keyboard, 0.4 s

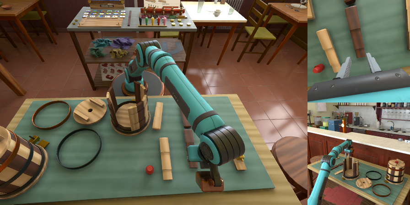R 184 573 199, -1 98 18, 100 0 2, 46. Base. Camera 661, 2 76 64, 100 -3 0

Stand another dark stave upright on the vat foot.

> f9
